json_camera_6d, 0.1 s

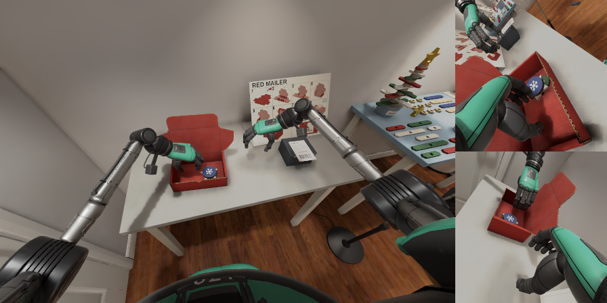R 118 -19 666, -18 68 71, -98 -21 -5, 66, tips 15 6 124, 21 87 125, 4 87 125, -13 88 122, -27 88 110. L -152 68 653, -4 58 81, -98 16 -15, 47, tips 15 -16 124, 21 -78 125, 4 -78 125, -13 -78 122, -28 -80 109. Base. Head -8 46. Camera 606, 1 -66 -75
{"right": {"position": [0.118, -0.019, 0.666], "rotation": [-0.117, 0.702, -0.702, -0.977, -0.209, -0.046], "gripper": 0.066, "thumb": [0.015, 0.006, 0.124], "index": [0.021, 0.087, 0.125], "middle": [0.004, 0.087, 0.125], "ring": [-0.013, 0.088, 0.122], "little": [-0.027, 0.088, 0.110]}, "left": {"position": [-0.152, 0.068, 0.653], "rotation": [0.216, 0.797, -0.564, -0.976, 0.155, -0.154], "gripper": 0.047, "thumb": [0.015, -0.016, 0.124], "index": [0.021, -0.078, 0.125], "middle": [0.004, -0.078, 0.125], "ring": [-0.013, -0.078, 0.122], "little": [-0.028, -0.080, 0.109]}, "base": [0.000, 0.000, 0.000], "head": [-0.140, 0.802]}

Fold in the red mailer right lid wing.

{"right": {"position": [0.111, -0.043, 0.701], "rotation": [-0.115, 0.706, -0.699, -0.982, -0.186, -0.025], "gripper": 0.066, "thumb": [0.015, 0.006, 0.124], "index": [0.021, 0.087, 0.125], "middle": [0.004, 0.087, 0.125], "ring": [-0.013, 0.088, 0.122], "little": [-0.028, 0.090, 0.109]}, "left": {"position": [-0.152, 0.094, 0.682], "rotation": [0.218, 0.799, -0.561, -0.976, 0.160, -0.151], "gripper": 0.047, "thumb": [0.015, -0.016, 0.124], "index": [0.021, -0.077, 0.125], "middle": [0.004, -0.077, 0.125], "ring": [-0.013, -0.078, 0.122], "little": [-0.027, -0.080, 0.109]}, "base": [0.000, 0.000, 0.000], "head": [-0.139, 0.802]}
